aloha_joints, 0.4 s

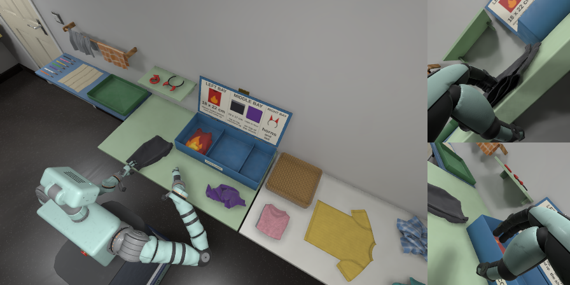R joints 29 58 -12 137 77 -74 42, 434 -159 232, 28 24 -93, 71 59 37, 43, tips 12 11 104, 18 68 106, 3 67 106. L joints -10 27 -26 117 -41 -37 80, 421 214 -5, 65 0 -76, -76 0 -65, 59, tips 12 -4 105, 18 -75 105, 3 -75 105. Torso joints 252. Base. Camera 62 -603 1385, 48 28 -83, 51 -86 1
[-0.180, 0.466, -0.447, 2.039, -0.720, -0.649, 1.395, 0.74, 0.012, -0.004, 0.105, 0.018, -0.075, 0.105, 0.003, -0.075, 0.105, 0.505, 1.015, -0.212, 2.393, 1.349, -1.291, 0.739, 0.54, 0.012, 0.011, 0.104, 0.018, 0.068, 0.106, 0.003, 0.067, 0.106, 0.252, 0.000, 0.000, 0.000]

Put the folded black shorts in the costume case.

[-0.182, 0.463, -0.445, 2.032, -0.728, -0.642, 1.399, 0.74, 0.012, -0.004, 0.105, 0.018, -0.075, 0.105, 0.003, -0.075, 0.105, 0.506, 1.015, -0.212, 2.392, 1.349, -1.291, 0.739, 0.54, 0.013, 0.012, 0.105, 0.018, 0.068, 0.106, 0.004, 0.067, 0.106, 0.252, 0.000, 0.000, 0.000]
